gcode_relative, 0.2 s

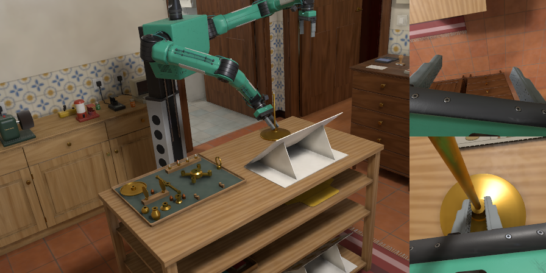R 566 93 50, 70 -19 -69, -26 -97 0, 21. L 623 420 483, 0 0 -100, -77 64 0, 110. Base. Camera 1444 -1738 902, -54 74 -40, 83 55 -10

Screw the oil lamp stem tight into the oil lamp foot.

T1 G91 G1 X0.1 Y0.2 Z-0.1 A-0.2 B-0.1 C-8.1 S15.5
